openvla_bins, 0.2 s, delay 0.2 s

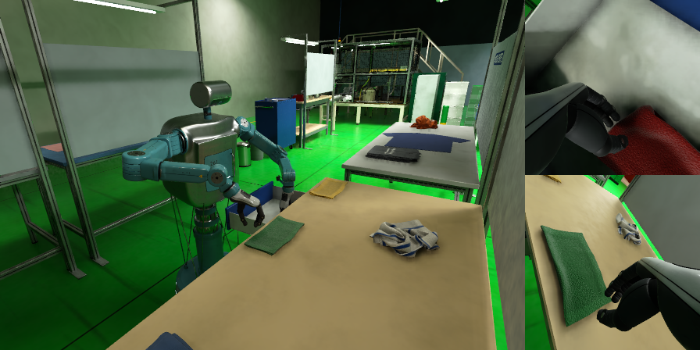R -44 176 1053, 3 94 34, 100 -2 -3, 23, tips 15 27 124, 21 66 125, 4 66 125. L 148 199 1609, 35 60 72, 44 -78 43, 26, tips 15 -26 124, 21 -67 125, 4 -67 125. Base. Camera 1435, -3 -94 -34

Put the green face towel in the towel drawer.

128 128 128 128 128 128 62 128 128 128 128 128 128 128 128 128 126 115 123 118 126 136 67 128 128 128 128 128 128 128 128 128 128 128 128
